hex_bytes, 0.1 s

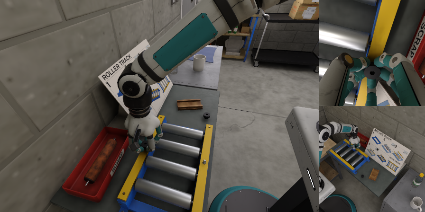R -69 450 347, 0 100 0, -51 0 86, 23, tips 0 -19 146, 19 -6 146, 12 15 146, -12 15 146, -18 -5 145. Base. Camera 527, -3 63 77, 100 5 0

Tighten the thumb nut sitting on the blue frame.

8008008008027F6A2FF31800800800800800800800800800800800800800800800800800800
